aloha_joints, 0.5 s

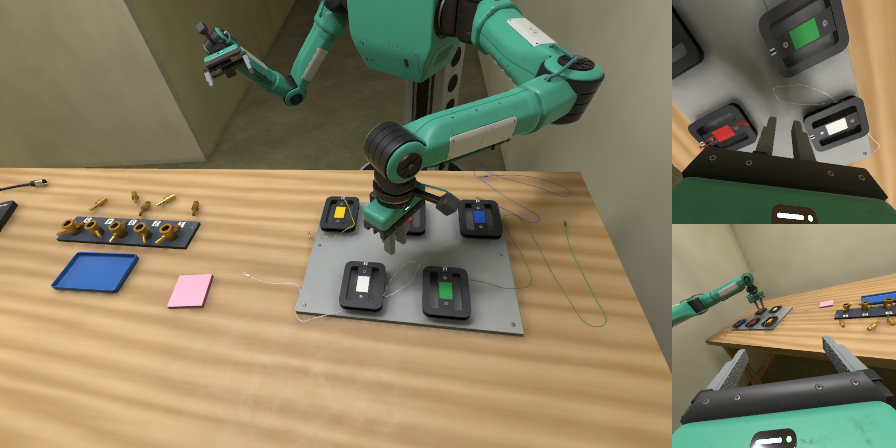R joints 26 27 8 114 -86 79 -26, 574 -229 185, 39 91 -16, 90 -41 -14, 110. L joints 87 53 -80 72 -95 96 -72, 685 465 71, 1 2 -100, 100 -1 1, 23. Torso joints 495. Camera 1005 723 586, -40 -55 -74, -71 70 -13
[1.515, 0.933, -1.402, 1.263, -1.659, 1.671, -1.259, 0.21, 0.450, 0.474, 0.143, 1.991, -1.502, 1.380, -0.453, 1.00, 0.495]

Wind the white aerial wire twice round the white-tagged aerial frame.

[1.513, 0.951, -1.404, 1.281, -1.654, 1.672, -2.247, 0.21, 0.450, 0.474, 0.142, 1.991, -1.502, 1.380, -0.453, 1.00, 0.495]
